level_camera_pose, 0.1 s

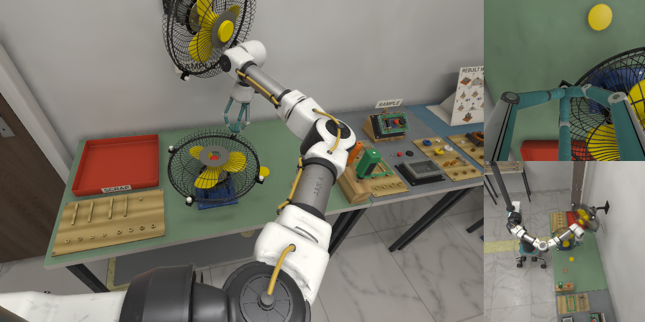R 10 612 758, -11 99 4, -36 -1 -93, 0, tips 0 -5 200, 6 4 200, -5 3 200. Base. Camera 1601, 4 72 69, 100 -6 0
R503653440489599504464499407000t500500500i500500500m500500500 B500500500

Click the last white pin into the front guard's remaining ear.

R502654440492600505464502407000t500506497i494496497m508495497
